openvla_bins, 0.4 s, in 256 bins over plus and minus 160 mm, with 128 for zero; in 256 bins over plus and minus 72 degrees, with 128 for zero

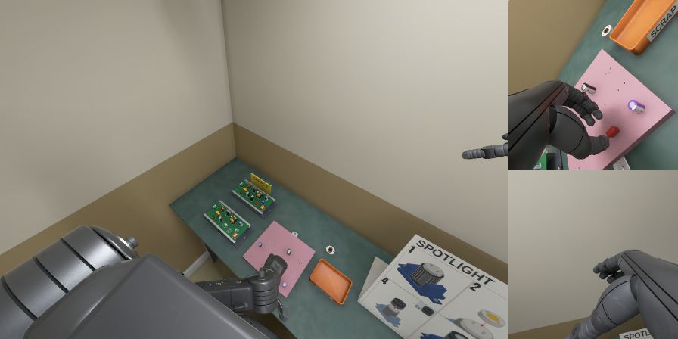R 351 -34 274, -27 -3 96, 93 -25 26, 81, tips 13 -10 103, 18 89 104, 3 90 105, -11 90 102, -24 88 86. L 67 350 638, -15 58 80, -66 55 -52, 21, tips 12 -23 104, 20 -57 105, 6 -57 105, -8 -34 55, -18 -33 50. Base. Camera 757, 0 -69 -72

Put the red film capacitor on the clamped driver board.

128 128 128 128 128 128 255 128 128 128 128 128 128 128 128 128 128 128 128 128 128 128 128 130 129 128 128 128 68 128 128 128 128 128 128 128 128 128 128 128 128 128 128 128 128 128 128
